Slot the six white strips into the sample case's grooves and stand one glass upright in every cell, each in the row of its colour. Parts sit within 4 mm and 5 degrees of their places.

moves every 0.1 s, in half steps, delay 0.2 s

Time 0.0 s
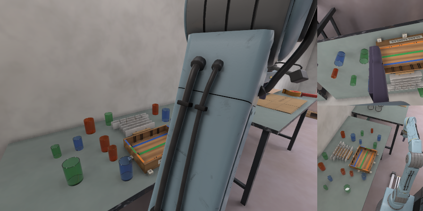C520 R575537353500600500418500443072e522490291

hold
R500496500
R500484500e500484500
R500470500e500466500
R500458500e500458500
R500448500e500458500
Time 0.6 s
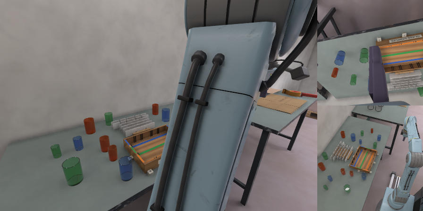C520 R575535353500600500418500443072e522489291

R500448500e500458500
R500456500e500458500
R500460500e500458500
R500460500e500460500
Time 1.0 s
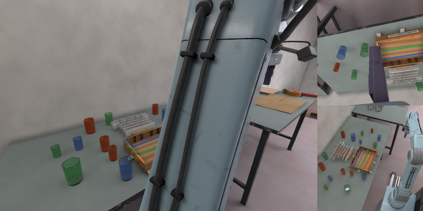C520 R575523353500600500418500443072e522480291

R500460500e500460500
R500460500e500460500
R500462500e500460500
R500470500e500460500
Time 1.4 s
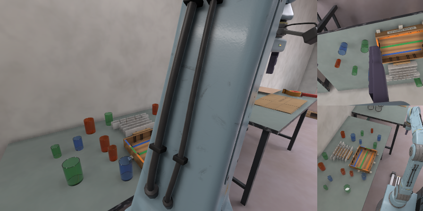C520 R575514353500600500418500443072e522471291

R500486500e500472500
hold
hold
hold
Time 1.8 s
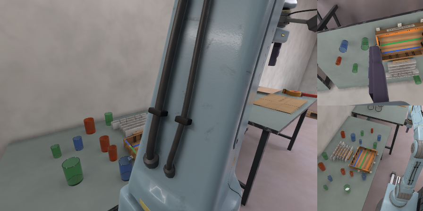C520 R575509353500600500418500443072e522463291

hold
hold
B500496500
B500486500
B500474500
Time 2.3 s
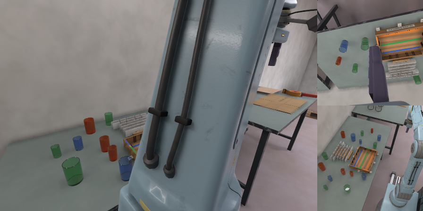C520 R575509353500600500418500443072e522463291

B500462500
B500453500
B500445500
B500440500
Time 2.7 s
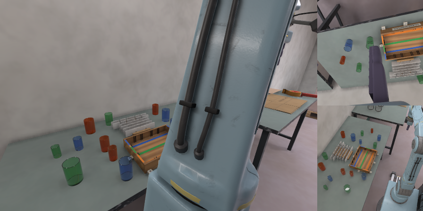C520 R583509359500600500418500443072e530463297

B500439500
B501440500
B501443500
B500448500
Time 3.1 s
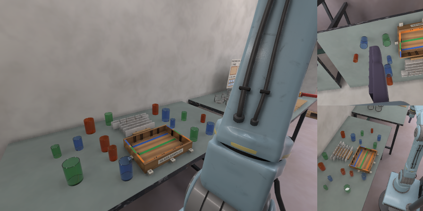C520 R604509374500600500418500443072e551463312

B500456500
B500466500
B500479500
B500491500
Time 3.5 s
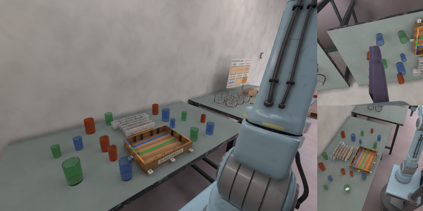C520 R623509388500600500418500443072e570463325

hold
hold
R481508508499496498500 B500499500
R461520516499492498500
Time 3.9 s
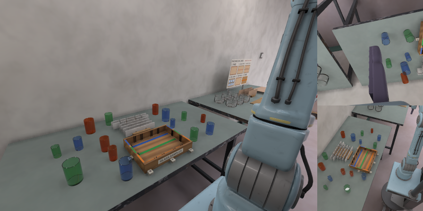C520 R628509391500600500418500443072e575463328

R435532527496486497500
R418540532495482496460
R409542537497480495460
R410542536497478495460
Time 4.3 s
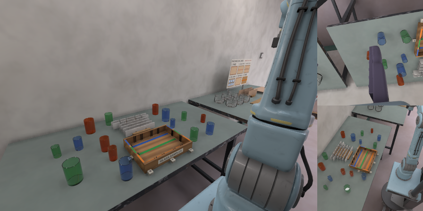C520 R622512393501600499421500439072e572462328

R409544537496478493460
R410544539496478493468
R409544537497476495500
R409544537499476494500
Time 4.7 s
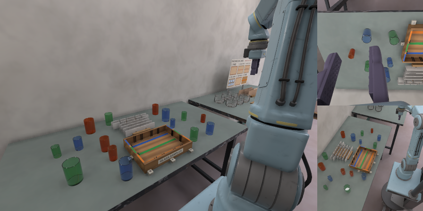C520 R602522402506600497432501427038e567461329

R410544539498476492500
R411542538498474492500
R410544539499474494500
R407544538499474494500
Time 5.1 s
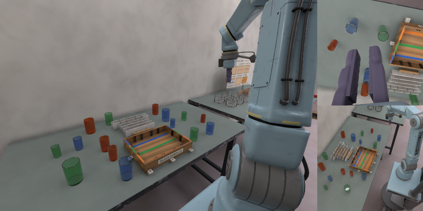C520 R580533411513599496448503415013e564463334

R410544539498474492500
R411544541500474491500e487520557
R410542539501474493500
R410542539501472493500
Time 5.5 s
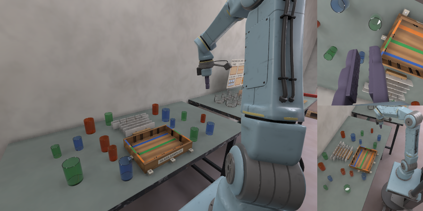C520 R560543420519598497466504406013e561466345

R408544540501472493500
R409544541502474492500
R411544541502474492500
R410544539502474492500
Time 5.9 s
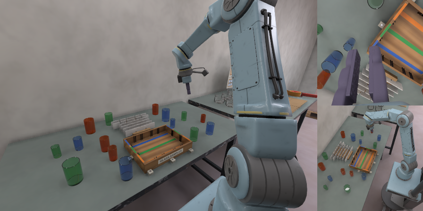C520 R542551428525597501484505401013e556471358

R410544539503474494500
R408544540503474494500
R409544541503476494500
R409544541503476494500
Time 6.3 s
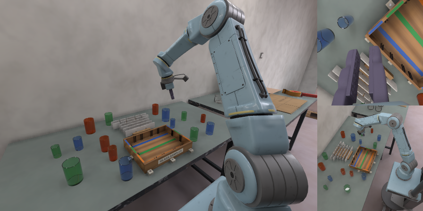C520 R522561437530595508505507400013e545480370

R411542541503476494500e441562543
R409544541503476494500
R409544541504476495500
R408544540504476495500
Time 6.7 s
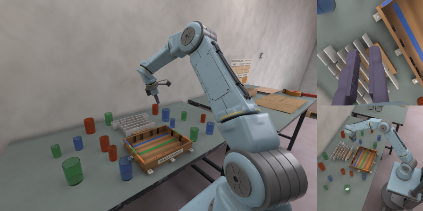C520 R499572447533593517526509404013e531493380

R409544541504478495500
R412546542506480494500
R419546539505482497500
R424546536504482498500
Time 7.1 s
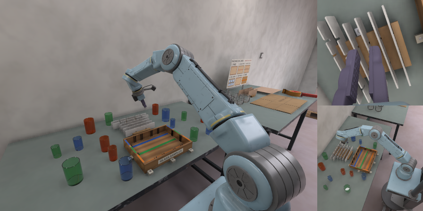C520 R478581456533591526543509410013e516510387

R439544530504484498500
R456538519504490498500
R477522512504494498500
hold
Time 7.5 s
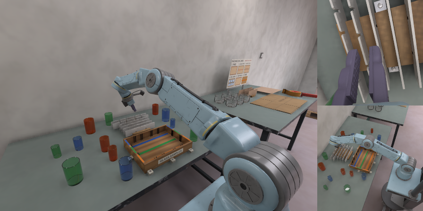C520 R462592463532589533555511417013e501530388

hold
hold
R497518504
R495536507
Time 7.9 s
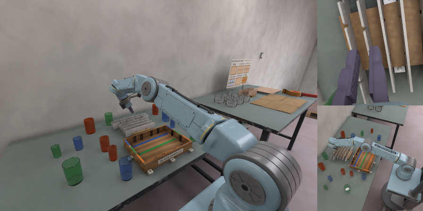C520 R459594465531588535558511419013e498536388

R493550508503498501500
R493552508
R495546507
R495540507
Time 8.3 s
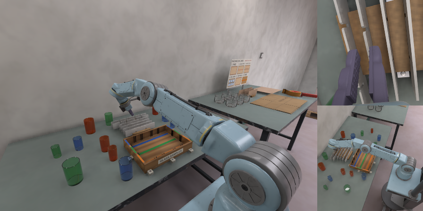C520 R458600466531588535558512419013e497541389

R497530506502500499500
R496526505
R496518502
hold
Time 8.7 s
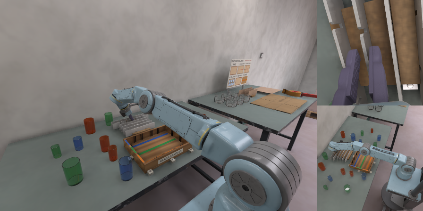C520 R457609467531588536558513420013e495550389

hold
R501500502500500500487
hold
hold
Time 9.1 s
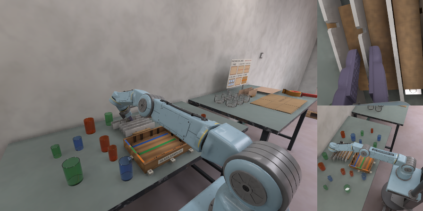C520 R456612467531588537559513420013e494553389

hold
hold
R498500501
R498498501
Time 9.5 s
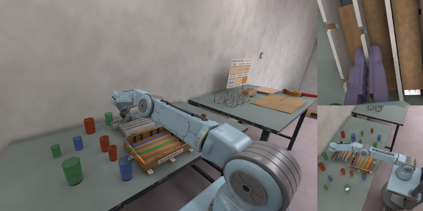C520 R457612467531588536559512420003e494553389

R497486504
R497472504
R500454500
R503442496
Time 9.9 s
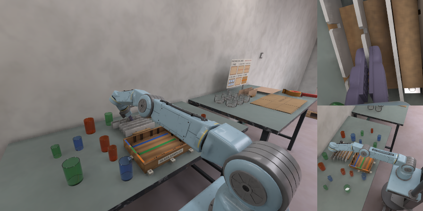C520 R456610467532588536559512420003e494553389

R511440483
R520450469497498499500e537398501
R525456462e540404499
R532472454497500499500e541408492
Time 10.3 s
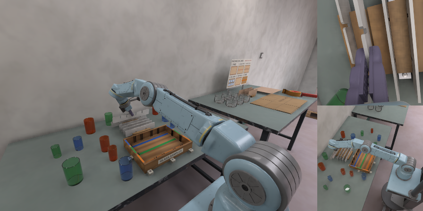C520 R458599465531588537559513420003e497540388

R538488444496500497500e539416488
R544496438e540422486
R552498427498500496500e543420479
R558498417495500496500
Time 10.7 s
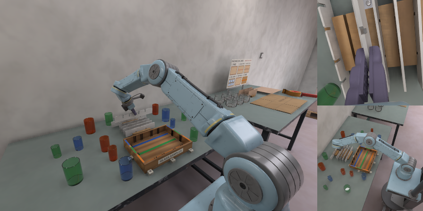C520 R466594454532588535559510420003e506520387

R562500413495500496500
R564502412495500496500
R565502409494500497500
R567500408494500497500e538444469
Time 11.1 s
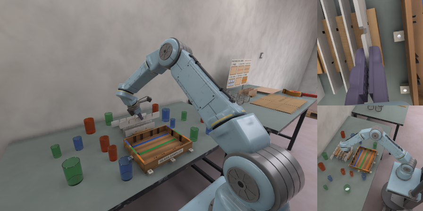C520 R477594439534588533559508420003e515503381

R567502408495500496500e535450468
R565504409495500496500e530456466
R564506412495502496500e525460466
R563510414495502496500e520466469
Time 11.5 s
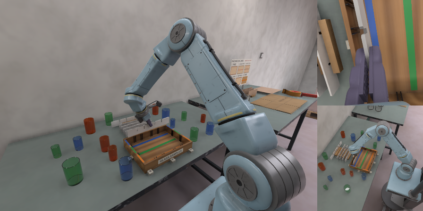C520 R494594416536588530559503420003e523490374

R549516434496500497500e512480480
R529518457
R514512479
hold
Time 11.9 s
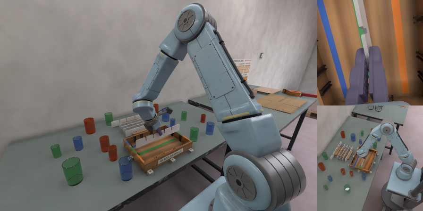C520 R506596400538588528559500419003e528483367

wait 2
R500500500
R500502500
R502512499498500501500
R504522498
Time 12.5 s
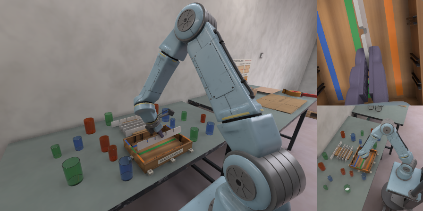C520 R507597398538589527559500419003e528483367

R502526499498502501500
R500526500
R500534500501500502500
R500544500
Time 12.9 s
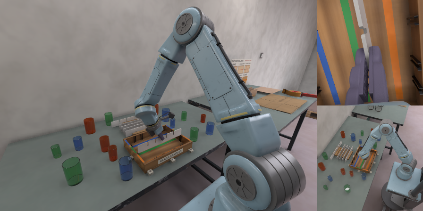C520 R507600398537589526559499419003e526485369

R498542501
R498532501
R500516500
R500504500
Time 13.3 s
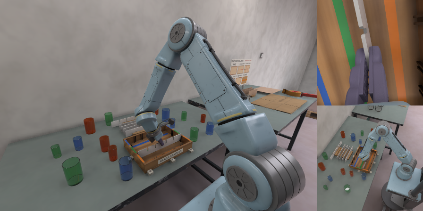C520 R507610398537589526558500419003e523490374

hold
hold
R500502500500500500510
R500502500500500500507
hold
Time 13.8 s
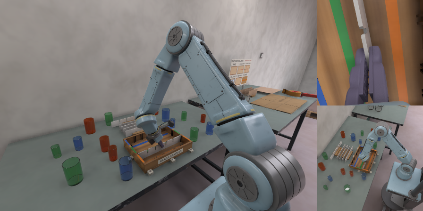C520 R507611398537589526558500419003e522492375

hold
R502492499
R503476496
R500462500
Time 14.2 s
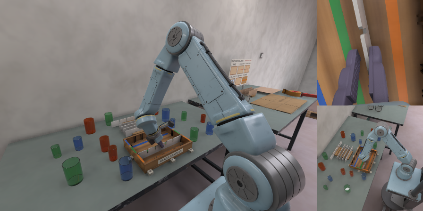C520 R507612398537589526558500419013e521492375

R494458510
R480464531502500504500
R459472560504500507500e510504511
R447482580504500507500e501520524
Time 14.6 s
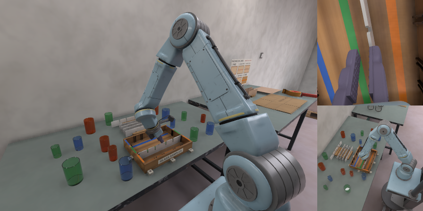C520 R506604399536589527558501419013e524487371

R441490590506500508500e493530529
R439494594507500510500
R439498594507500510500
R439500594507498510500
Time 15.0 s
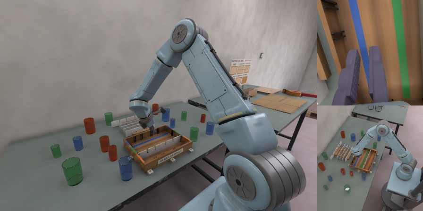C520 R494600417531590530558507419013e525490375

R439500594508498511500
R439500594508498511500
R438500592508498511500
R439500594508498511500e478566536
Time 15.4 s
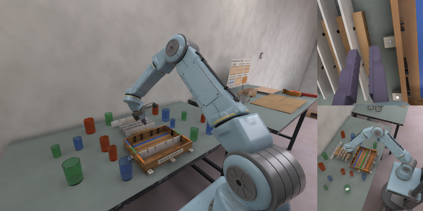C520 R481600438524590535558516420013e521500382

R440502593507500510500e475574534
R444506591507500510500e468582530
R445508581506498508500
R451508574506498508500
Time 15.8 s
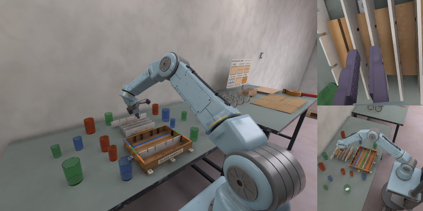C520 R468600458517590540557524421013e515514389

R461514559
R472518542503500505500
R486512521
R495504507
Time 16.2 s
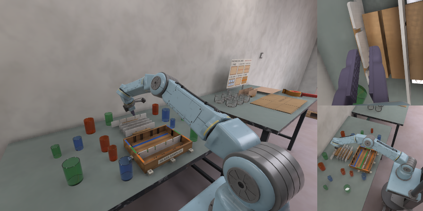C520 R458602472513589543557529423013e507533393

hold
hold
R499514503
R498526505502498499500
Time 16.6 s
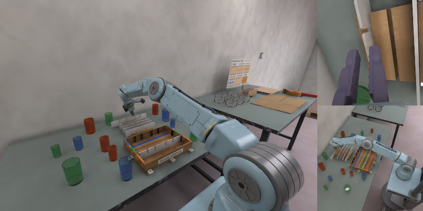C520 R457603474512589544556530423013e505538394

R497532506
R495526507
R495522507
R495522507
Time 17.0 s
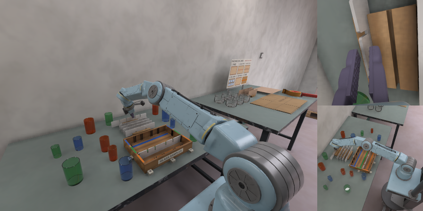C520 R456608475512589545557531424013e504542394

R497512504
hold
hold
hold
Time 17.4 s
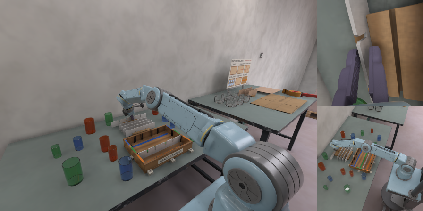C520 R455612476512589545557531424013e502548394

R500500500500500500487
hold
hold
hold
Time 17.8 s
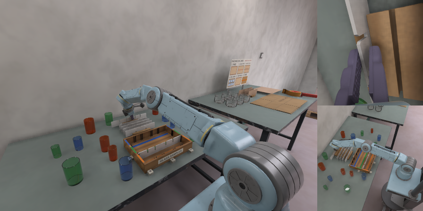C520 R455612476512589545557531424008e503548394

hold
hold
hold
hold
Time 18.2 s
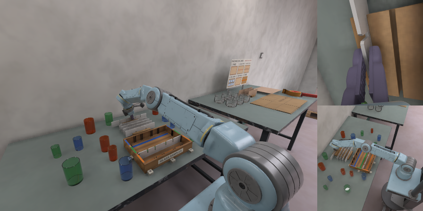C520 R455612476512589544557530424006e502548394

R498494505
R495484507
R497472504
R503462501505504504500
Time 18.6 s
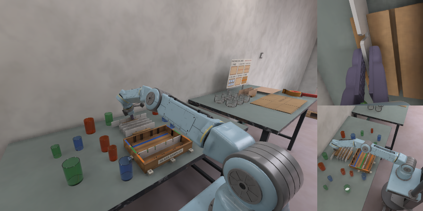C520 R455612476512589543557529424006e502549394

R508460498504514503500
R512460498501524502500
R515460490501534502500
R517470477497538499500
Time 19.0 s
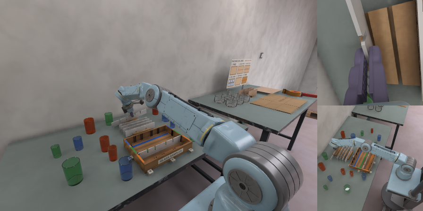C520 R456605475515589543553529420003e501545393

R519474472496536497500
R519478472496538497500
R518484470495538498500
R518486470496536500500
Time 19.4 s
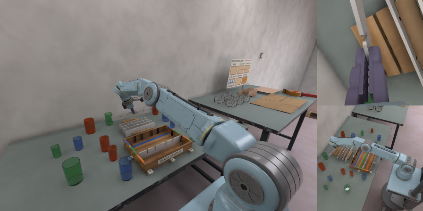C520 R460598470526590536529528409003e500542391

R519488472497536499500
R519492472497536499500
R516496471496538500500
R516494471496538500500
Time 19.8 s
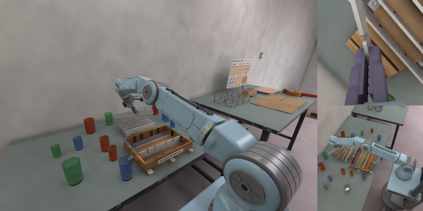C520 R464595464535590525502526404003e499539390

R515494472496536500500
R516494474496536500500
R514496475496536500500
R513498473496538500500
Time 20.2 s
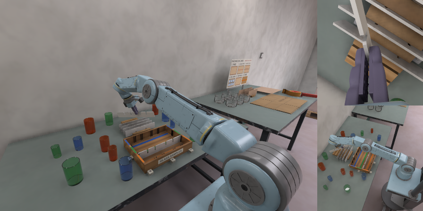C520 R467594459540591514478524405003e499538389

R515498472496536502500e518482509
R517496473496536502500
R516498471496536502500
R512498471496536502500
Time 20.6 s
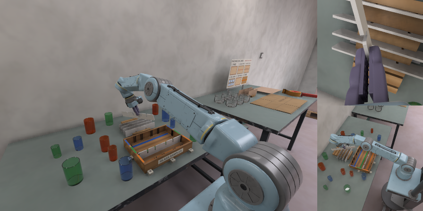C520 R471593452540592499449521417003e501536390

R515498472496538502500
R516498474497536504500
R515500472497536504500
R513498473497536504500
